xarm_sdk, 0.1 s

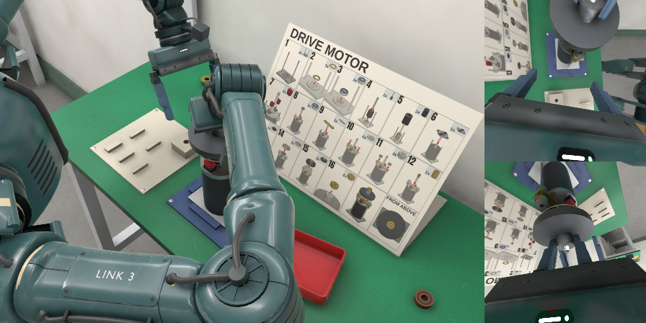R 420 -28 1027, 10 57 -82, -99 17 0, 32. L 419 89 986, 4 -51 -86, -100 -9 1, 104. Base. Camera 186 -603 1587, 30 62 -73, 90 -43 0
right.set_servo_cartesian([420.0, -28.1, 1026.5, 179.9, 35.2, -99.9])
right.set_gripper_position(245)
left.set_servo_cartesian([418.7, 88.7, 985.5, 179.3, -30.7, -84.5])
left.set_gripper_position(802)
base.move(0.0, 0.0, 0.0)

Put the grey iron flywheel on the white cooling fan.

right.set_servo_cartesian([419.3, -28.0, 1028.0, 179.9, 35.3, -99.8])
right.set_gripper_position(3)
left.set_servo_cartesian([418.2, 88.7, 985.8, 179.4, -30.7, -84.5])
